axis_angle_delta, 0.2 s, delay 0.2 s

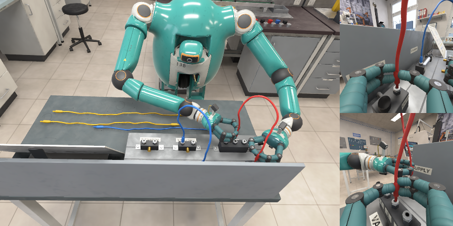R 544 159 115, 59 81 1, 80 -59 8, 4, tips 0 -11 128, 12 10 130, -12 10 130. L 647 196 126, 65 -76 -6, -76 -65 -10, 3, tips 0 11 128, 12 -8 132, -12 -9 131. Base. Camera 1023 -128 704, -70 3 -71, 0 100 5

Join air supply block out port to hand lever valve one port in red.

right position: 0.3 0.6 -0.8; gripper: 0.0; thumb: 0.0 1.6 -1.1; index: 0.0 -1.4 -0.9; middle: 0.0 -1.5 -0.9
left position: 0.5 -0.5 -0.8; gripper: 0.0; thumb: 0.0 -1.7 -1.2; index: 0.0 1.7 -1.1; middle: 0.0 1.7 -1.0
base: 0.0 0.0 0.0
